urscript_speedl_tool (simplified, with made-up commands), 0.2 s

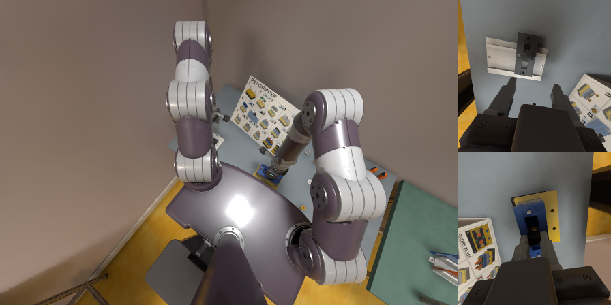R 206 778 215, 0 100 0, -57 0 -82, 23. L -90 773 472, 0 100 1, 58 -1 81, 65. Base. Camera 922, 0 92 38, 100 0 0

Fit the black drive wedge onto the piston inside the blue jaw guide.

right: speedl(in_tool([0.001, -0.004, 0.039, 0.00, 0.00, 0.00]), a=5)
right: rq_move(255)
left: speedl(in_tool([0.000, 0.000, 0.000, 0.00, 0.00, 0.00]), a=5)
left: rq_move(78)
set_base([0.000, 0.000, 0.00])
